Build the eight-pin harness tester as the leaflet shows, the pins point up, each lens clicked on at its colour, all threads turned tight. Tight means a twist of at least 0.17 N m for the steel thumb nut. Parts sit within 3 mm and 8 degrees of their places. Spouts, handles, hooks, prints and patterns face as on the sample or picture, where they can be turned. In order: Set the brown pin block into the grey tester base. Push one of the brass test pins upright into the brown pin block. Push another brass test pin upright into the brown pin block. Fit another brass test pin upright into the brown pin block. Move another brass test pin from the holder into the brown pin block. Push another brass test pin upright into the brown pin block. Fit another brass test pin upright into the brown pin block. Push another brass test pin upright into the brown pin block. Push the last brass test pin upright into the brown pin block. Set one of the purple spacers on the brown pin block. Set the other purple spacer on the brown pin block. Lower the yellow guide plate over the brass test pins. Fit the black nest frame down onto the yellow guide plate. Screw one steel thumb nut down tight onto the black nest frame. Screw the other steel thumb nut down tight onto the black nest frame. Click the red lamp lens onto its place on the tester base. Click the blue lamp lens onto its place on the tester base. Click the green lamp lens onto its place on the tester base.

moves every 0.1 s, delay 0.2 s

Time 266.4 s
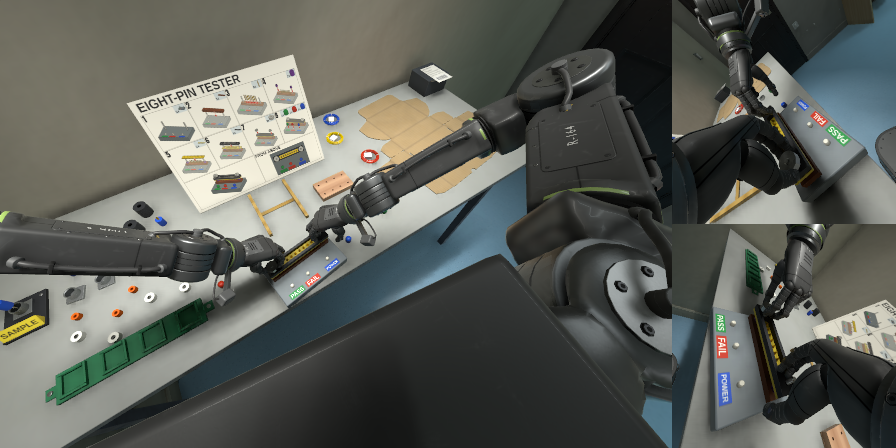C559 R499637324498600500400498509042t513512604i520566606m505567605r492534555l482533550e583550332 L467637305500600501420500440019t513476604i520444605m504445604r492464547l482465543e399541270

Ri500501500 L500499499500516500500t501477491i498515495m500511496
Rm500499501 L500500499500509500500
Lt502476491e501500501
L500500500500502501500t502473489i498516494m500513494e503498502
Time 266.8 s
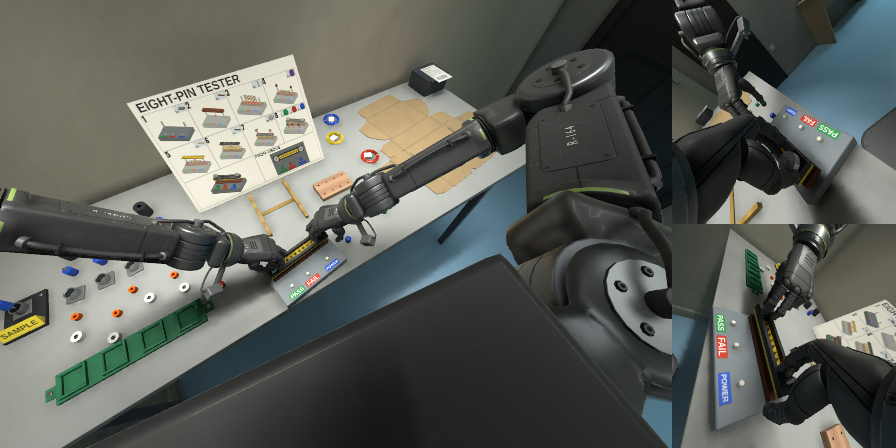C559 R499637324498600500400498509042t513512604i520567605m505567605r492534555l482533550e583550331 L466637304500600500409500459019t512476604i520445605m504445605r492464547l482465543e405535274

L500499499500502500500t503470487i497518493m500514494e503498502
Lt503468485i497519493m500515493e503497502
L500499499500502500500e502497501
Le502499501
